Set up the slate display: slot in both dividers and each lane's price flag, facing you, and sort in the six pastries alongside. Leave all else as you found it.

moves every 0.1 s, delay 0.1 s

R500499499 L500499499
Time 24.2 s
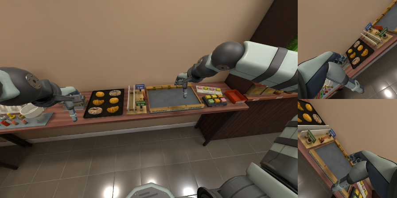C546 R541588351500600499476501597081t513490603i518589604m503590605r489590602e599534287 L439576312501600500524500403081t513510603i518411604m503411605r489410602e403522237

hold
Ri501500500r500491501
Rm501500500r500464495
Ri502500500m502500500r502446473
Rr502457456
Rr502481461
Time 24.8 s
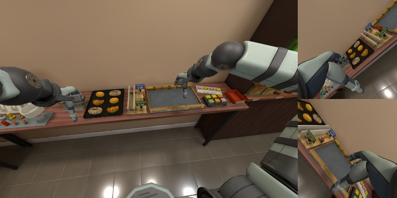C546 R541588351500600499476501597081t513490603i519589604m504590605r489553596e599534287 L439576312501600500524500403081t513510603i518411604m503411605r489410602e403522237

Rr501497479
hold
Ri500499501r500500497
R494502499500496500500t500503501i500494501m500496500 L494500499
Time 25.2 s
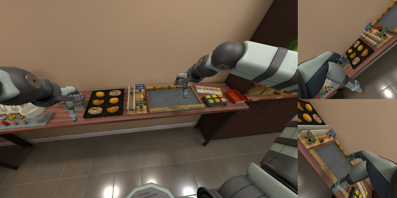C546 R541588351500600499476501597081t513489603i520589604m505590605r492533557e599534287 L439576312501600500524500403081t513510603i518411604m503410605r489410602e403522237

R486506500500490500500t500507501i500490501m500493500 L485500499
R473512502500481500500t500510501i500489500m500490500 L471500501
R459519503500472500500t500511500m500489500 L459500502
R450523504500466500500t500511500i500494499m500489500 L459500502
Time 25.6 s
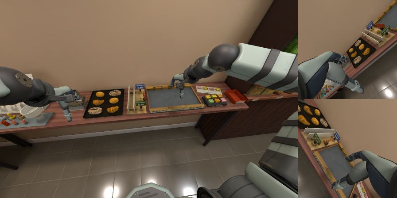C546 R535591352500600499462501592072t513496605i520578606m505583605r492534555e597535289 L432576313501600500524500403081t513510603i518411604m503411605r489410602e399525235

R447524504501463500500t500511500i500493500m500489500 L468500501500500501500
R446525504501461501500t500511500i500490500m500489500 L482499499
R446526504500460501500t500511500i500489500m500489500 L494499499
R447525504500462501500t500511500i500489500m500489500
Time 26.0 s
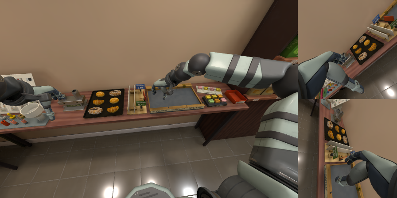C546 R510602354501600499415501553043t513511605i520567605m505567605r492534555e583540303 L419576313500600500524500403081t513510603i518411604m503411605r489410602e394530231

R448524504500463501500t500510500i500489500m500489500
R457520503501470500500t500510500i500495500m500495500
R470514501501478500500t500503500i500494500m500495500 L500499498
R485507500500488501500t500504500i500497500m500497500
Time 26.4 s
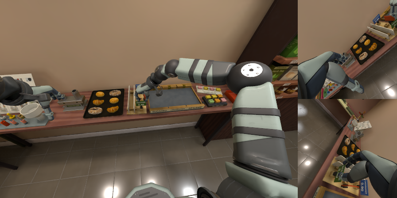C546 R491611356501600499401501510022t513522605i520556606m505556605r492534555e567544311 L419576313500600500524500403081t513510603i518411604m503410605r489410602e394530230

R495502499t500504499i500497499m500497499
Rt501513496i499493498m500493497r500500498
R501499499501500500500t500502500i500499500m500499500r501500500
Rt500497501i500501501m500501501r500500501
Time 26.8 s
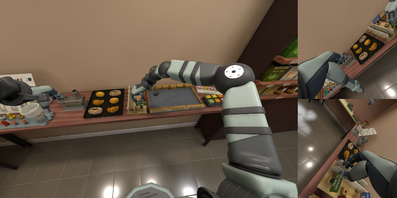C546 R487613356500600499400500500011t513528604i519552605m505552604r492534555e562546313 L419576313500600500524500403081t513510603i518411604m503410605r489410602e394530230

R501499499500500500500i501503501r500500501
hold
hold
L502499498
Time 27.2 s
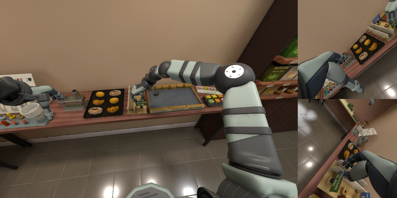C546 R487613356500600500400500499015t513525604i520553605m505553605r492534555e562546313 L419576313500600500524500403081t513510603i518411604m503410605r489410602e394530230

L502498498
hold
hold
hold
B504500502
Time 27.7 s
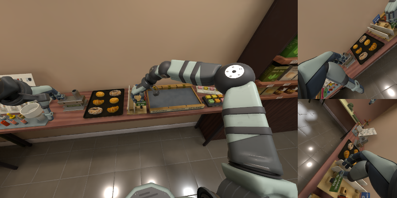C546 R487613356500600500400500499015t513525605i520553605m505553605r492534555e562546313 L419576313500600500524500403081t513510603i518411604m503410605r489410602e394529230

R501500499 B514499506
B526498512
L500502504 B537497516
B544496519
